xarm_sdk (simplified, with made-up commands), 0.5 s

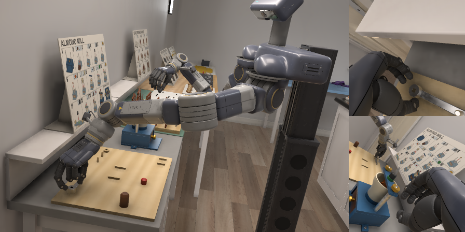R 471 -282 217, 22 48 -85, 31 79 53, 20, tips 15 30 124, 21 64 125, 4 64 125, -12 65 122, -28 67 109. L 608 380 44, 0 0 -100, -64 -77 0, 35, tips 15 -22 124, 24 -71 125, 6 -72 125, -10 -40 66, -21 -39 59. Base. Camera 272 1210 549, 7 -95 -29, -99 -11 13
right.set_servo_cartesian([471.0, -281.9, 216.6, 148.2, 1.6, 157.9])
right.set_gripper_position(173)
right.move_thumb(14.6, 29.7, 124.1)
right.move_index(21.0, 64.4, 125.5)
right.move_middle(4.1, 64.0, 125.5)
right.move_ring(-12.4, 64.6, 121.7)
right.move_little(-27.6, 66.8, 109.4)
left.set_servo_cartesian([608.3, 379.9, 43.6, -180.0, -0.1, -39.7])
left.set_gripper_position(306)
left.move_thumb(15.0, -22.0, 124.4)
left.move_index(24.2, -71.4, 125.0)
left.move_middle(6.4, -71.8, 125.1)
left.move_ring(-10.0, -40.2, 66.0)
left.move_little(-21.0, -38.8, 59.5)
base.move(0.0, 0.0, 0.0)

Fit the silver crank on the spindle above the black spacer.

right.set_servo_cartesian([470.9, -282.1, 216.6, 148.2, 1.6, 157.9])
right.set_gripper_position(175)
right.move_thumb(14.7, 29.4, 124.2)
right.move_index(21.0, 64.4, 124.7)
right.move_middle(4.1, 64.8, 124.7)
right.move_ring(-12.4, 64.6, 121.8)
right.move_little(-27.6, 67.4, 109.2)
left.set_servo_cartesian([608.6, 380.0, 28.5, -179.9, -0.1, -39.7])
left.set_gripper_position(305)
left.move_thumb(15.2, -22.8, 124.4)
left.move_ring(-10.1, -40.2, 65.9)
left.move_little(-20.6, -38.8, 59.7)
